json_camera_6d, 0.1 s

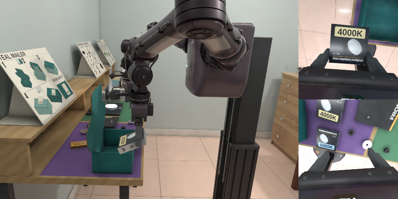R -104 18 1199, -3 96 27, -31 -27 91, 98. L -35 122 773, -3 96 28, -4 -28 96, 89. Base. Camera 504, 3 -96 -28
{"right": {"position": [-0.104, 0.018, 1.199], "rotation": [-0.951, 0.058, -0.304, -0.308, -0.270, 0.912], "gripper": 0.098}, "left": {"position": [-0.035, 0.122, 0.773], "rotation": [-0.999, -0.019, -0.049, -0.042, -0.278, 0.960], "gripper": 0.089}, "base": [0.000, 0.000, 0.000]}

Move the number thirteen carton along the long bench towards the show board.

{"right": {"position": [-0.104, 0.018, 1.199], "rotation": [-0.951, 0.058, -0.304, -0.308, -0.270, 0.912], "gripper": 0.098}, "left": {"position": [-0.035, 0.122, 0.773], "rotation": [-0.999, -0.019, -0.049, -0.042, -0.278, 0.960], "gripper": 0.087}, "base": [0.000, -0.003, 0.000]}
